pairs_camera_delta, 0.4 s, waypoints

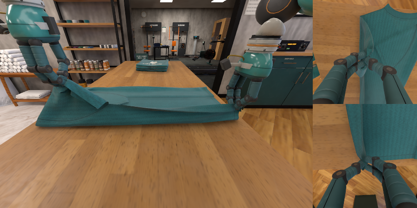R 251 -2 350, -1 86 51, 1 -51 86, 0, tips 0 -8 146, 12 6 147, -12 7 147. L -254 -64 295, -1 85 53, 0 -53 85, 0, tips 0 6 146, 12 -6 147, -12 -6 147. Base. Head 0 30. Camera 242, 0 -87 -50

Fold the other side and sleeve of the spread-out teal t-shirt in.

R: position x=+0 y=-11 z=+16 rotation rx=+0.3 ry=+0.0 rz=+0.1 thumb thumb_x=+0 thumb_y=+25 thumb_z=-14 index index_x=+0 index_y=-19 index_z=-10 middle middle_x=+0 middle_y=-19 middle_z=-9 | L: position x=-1 y=-29 z=+54 rotation rx=-2.2 ry=-0.1 rz=+0.2 thumb thumb_x=+0 thumb_y=-25 thumb_z=-15 index index_x=+0 index_y=+18 index_z=-10 middle middle_x=+0 middle_y=+17 middle_z=-8 | base forward=+0 left=+0 turn_left=+0.0 | head pan=+0.1 tilt=+0.0
